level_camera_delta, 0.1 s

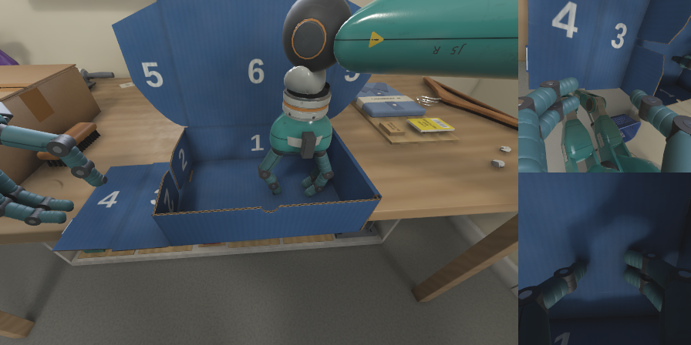R 61 270 262, 0 100 1, 100 0 9, 40, tips 0 -29 146, 12 28 146, -12 28 147. L -247 202 183, 55 83 6, 79 -55 27, 56, tips 0 37 146, 12 -36 147, -12 -36 147. Base. Head 0 42. Camera 1040, 0 67 74, 100 0 0

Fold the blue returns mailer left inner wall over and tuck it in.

R501510498500500499507t500494501i500500501m500503502 L459527489499503502501t500500500i500500500m500500500 B500500500
